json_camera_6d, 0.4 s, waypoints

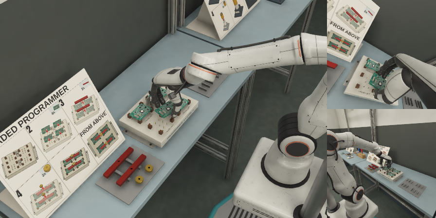R 11 -7 1437, 0 69 73, -68 -53 51, 49, tips 22 30 177, 34 101 178, 9 100 178, -14 58 88, -30 56 80. Base. Camera 1121, 0 -70 -71
{"arm": {"position": [0.011, -0.007, 1.437], "rotation": [-0.735, 0.492, -0.467, -0.678, -0.532, 0.506], "gripper": 0.049, "thumb": [0.022, 0.030, 0.177], "index": [0.034, 0.101, 0.178], "middle": [0.009, 0.100, 0.178], "ring": [-0.014, 0.058, 0.088], "little": [-0.030, 0.056, 0.080]}, "base": [0.000, 0.000, 0.000]}

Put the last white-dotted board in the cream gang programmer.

{"arm": {"position": [-0.006, 0.022, 1.436], "rotation": [-0.566, 0.584, -0.582, -0.825, -0.412, 0.388], "gripper": 0.034, "thumb": [0.022, 0.034, 0.176], "index": [0.034, 0.100, 0.178], "middle": [0.008, 0.098, 0.177], "ring": [-0.015, 0.058, 0.087], "little": [-0.029, 0.056, 0.080]}, "base": [0.000, 0.000, 0.000]}
